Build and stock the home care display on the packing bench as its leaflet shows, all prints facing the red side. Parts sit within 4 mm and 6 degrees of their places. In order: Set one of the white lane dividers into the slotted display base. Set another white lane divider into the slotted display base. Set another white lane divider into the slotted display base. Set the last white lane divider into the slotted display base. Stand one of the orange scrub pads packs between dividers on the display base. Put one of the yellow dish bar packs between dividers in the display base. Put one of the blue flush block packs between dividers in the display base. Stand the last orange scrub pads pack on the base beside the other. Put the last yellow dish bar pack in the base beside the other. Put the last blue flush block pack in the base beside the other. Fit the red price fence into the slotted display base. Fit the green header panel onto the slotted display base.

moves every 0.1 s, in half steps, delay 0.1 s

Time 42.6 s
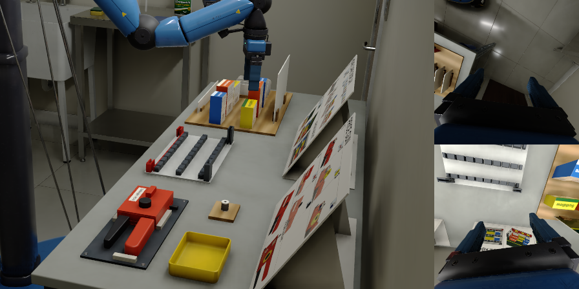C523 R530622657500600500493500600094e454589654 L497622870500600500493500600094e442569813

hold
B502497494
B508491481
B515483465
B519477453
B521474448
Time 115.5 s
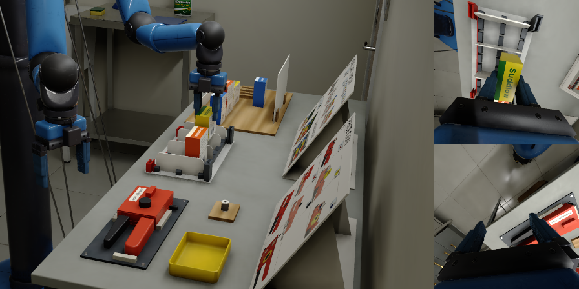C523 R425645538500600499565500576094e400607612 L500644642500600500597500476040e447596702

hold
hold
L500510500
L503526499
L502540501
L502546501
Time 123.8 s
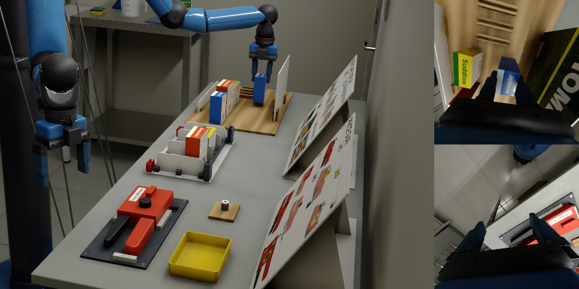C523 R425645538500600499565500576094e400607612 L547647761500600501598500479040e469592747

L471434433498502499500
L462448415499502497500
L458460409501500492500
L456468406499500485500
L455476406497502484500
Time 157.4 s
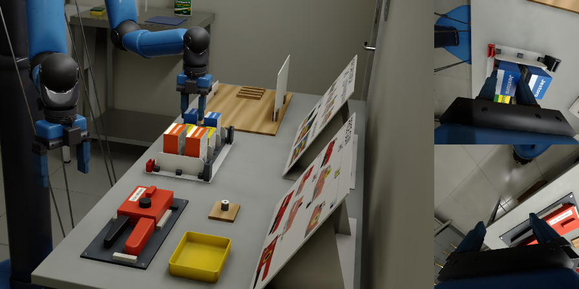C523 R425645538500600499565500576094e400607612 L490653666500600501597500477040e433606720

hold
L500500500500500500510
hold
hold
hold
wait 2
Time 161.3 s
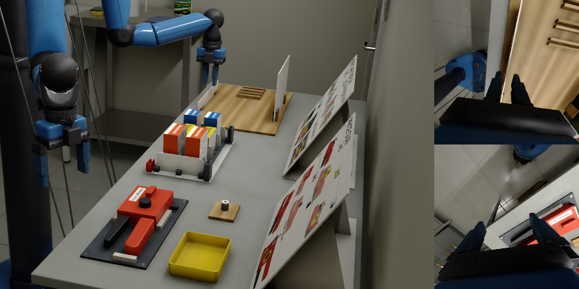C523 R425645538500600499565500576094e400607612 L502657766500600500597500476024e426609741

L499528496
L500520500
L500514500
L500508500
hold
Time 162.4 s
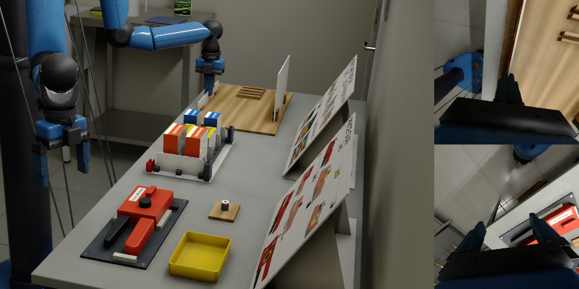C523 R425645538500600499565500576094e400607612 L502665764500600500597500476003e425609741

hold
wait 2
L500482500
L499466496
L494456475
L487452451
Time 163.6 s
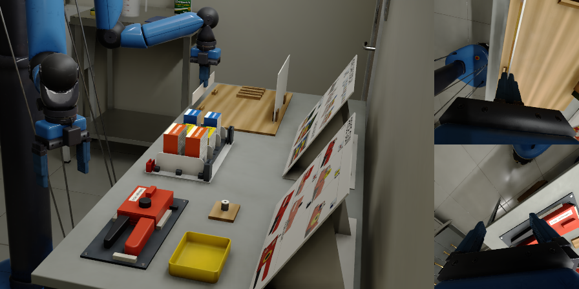C523 R425645538500600499565500576094e400607612 L496651743500600501597500476002e418609738

L476490398
L474492398
L475492396
L475492396
L477492397
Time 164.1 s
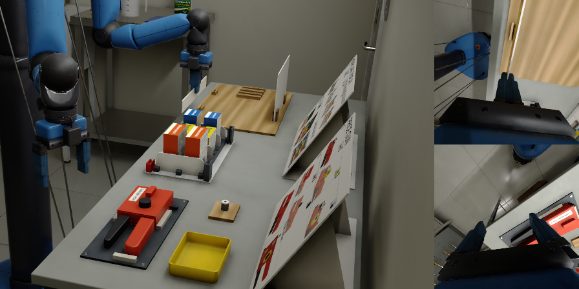C523 R425645538500600499565501576094e400607612 L489648714500600501597500476002e416609738

L477494397
L475494396
L475494396
L477496397497500501500
L475498396
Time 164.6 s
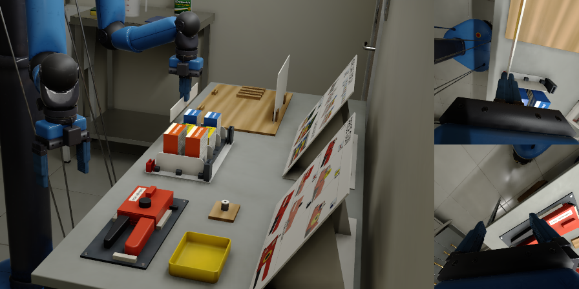C523 R425645538500600499565500576094e400607612 L482646686500600501597500476002e422609733

L475502396
L477508397
L477512397
L478524405
L482536419
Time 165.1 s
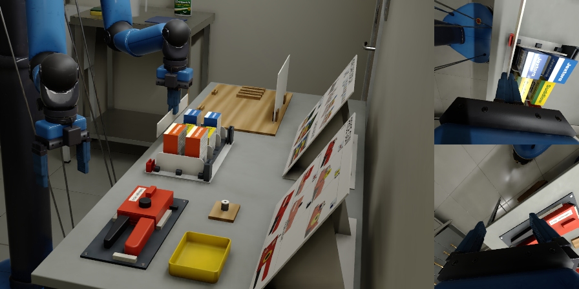C523 R425645538500600499565500576094e400607612 L475648657500600501597500476002e429606720

L488540449
L495538477
L498526493
hold
L500502500
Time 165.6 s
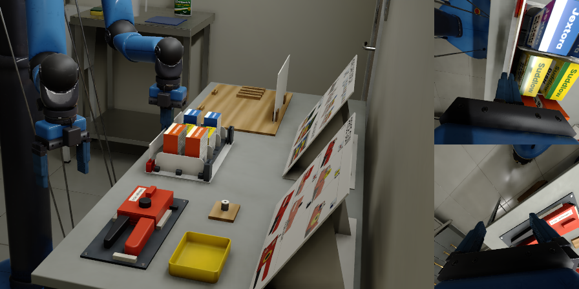C523 R425645538500600499565500576094e400607612 L472657645500600500597500476002e431605713

hold
hold
hold
hold
hold
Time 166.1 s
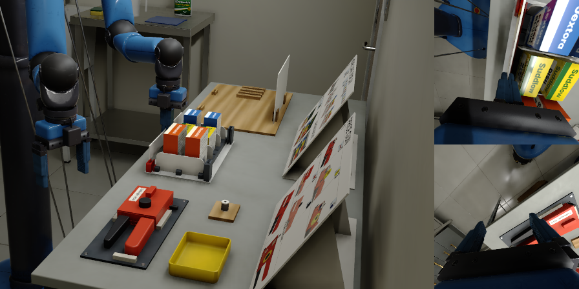C523 R425645538500600499565500576094e400607612 L472658645500600500597500476002e431605713

L500502500
L502506501
L502508501
L500508500
L498508499
L500508500
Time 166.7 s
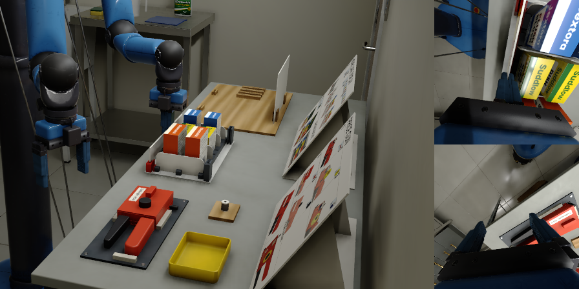C523 R425645538500600499565500576094e400607612 L473659645500600500597500476002e431604713

L500508500
L500508500
L500510500
L500510500
L500510500
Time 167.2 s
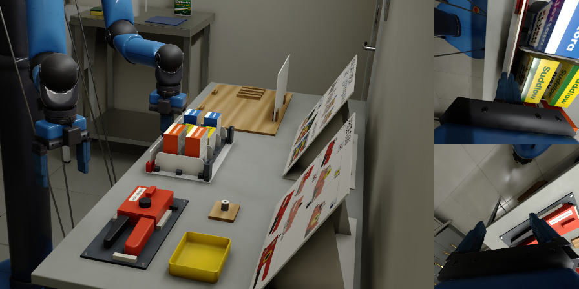C523 R425645538500600499565500576094e400607612 L473662645500600500597500476002e431604713

L500510500
L499510502
L499510502
L500510500
L500508500
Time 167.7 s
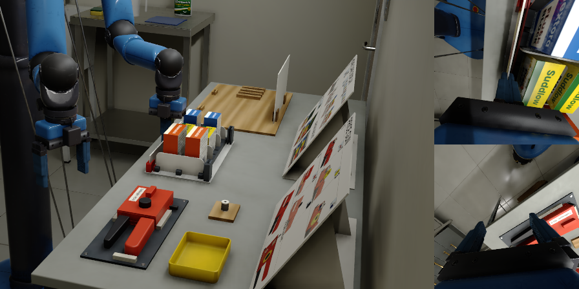C523 R425645538500600499565500576094e400607612 L473665645500600500597500476002e431605713

L500504500
hold
hold
L500502500498500499512
hold
hold
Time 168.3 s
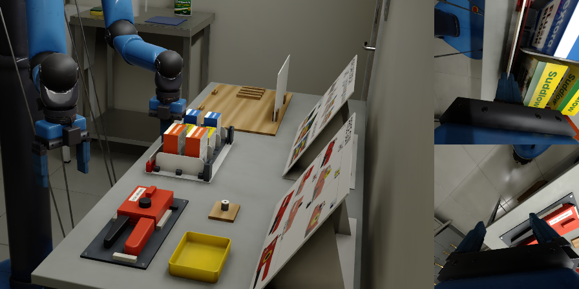C523 R425645538500600499565500576094e400607612 L473666645500600500597500476002e431604713

hold
hold
hold
L498478499
L501452503
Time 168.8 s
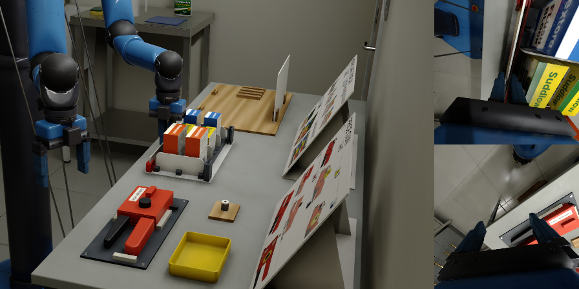C523 R425645538500600499565500576094e400607612 L473666645500600500597500476014e431605713

L511428512
L521414524
L536420542
L550432558498500499500
L559446567496500494500
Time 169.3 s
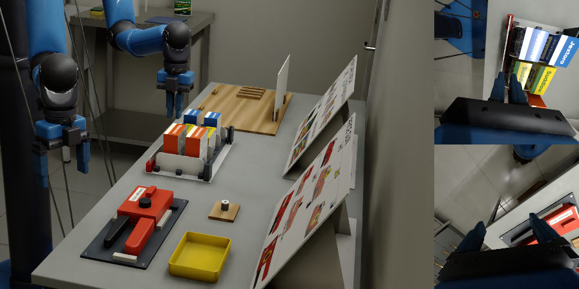C523 R425645538500600499565500576094e400607612 L479645652500600499597499476014e432605715

L564456571493500491510
L565466576493500491500
L566472578495500490500
L568476579499500491500
L570480579501500492500
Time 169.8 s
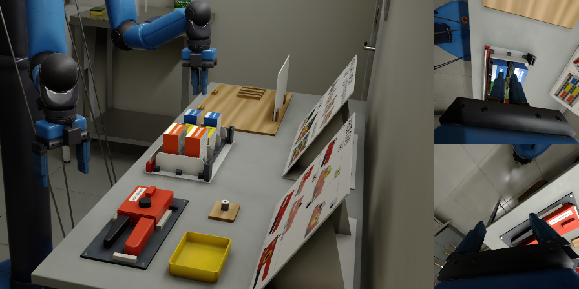C523 R425645538500600499565500576094e400607612 L497635673508599492597490476022e433606723

L570484579502498494500
L570486579504498495500
L570486579504500495500
L570486579504500495500
L570486579
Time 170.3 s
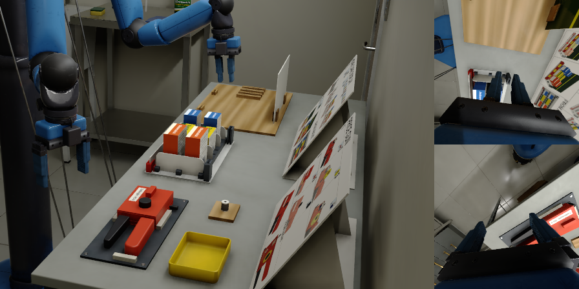C523 R425645538500600499565500576094e400607612 L516630695513599494596486477024e440605727

L570484579504500499500
L568484579504500499500
L568486579504500499500
L568486579506500502500
L568486579504498506500
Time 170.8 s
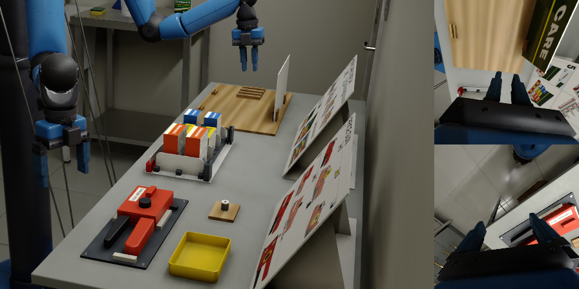C523 R425645538500600499565500576094e400607612 L535627717513599497596487476024e453601730

L568486577503498510500
L568486577502500511500
L567488576502500511500
L565490576502500511500
L562492572502500507500
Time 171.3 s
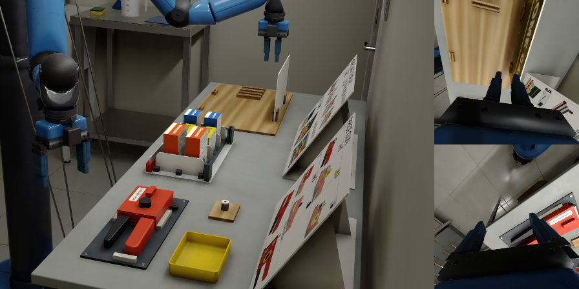C523 R425645538500600499565500576094e400607612 L554623738502600499597498476024e474588737

L556496564501500503500
L539506545
L523514525
L509512510
L502504501
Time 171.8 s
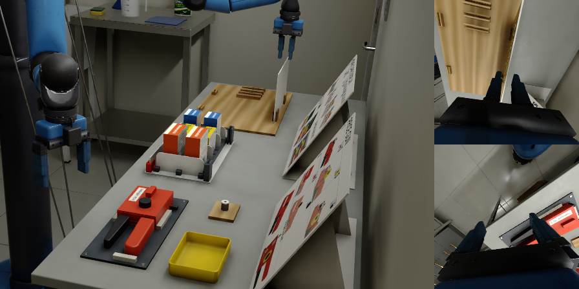C523 R425645538500600499565500576094e400607612 L565625751499600500597501476024e486575744

hold
hold
L500502500
hold
hold
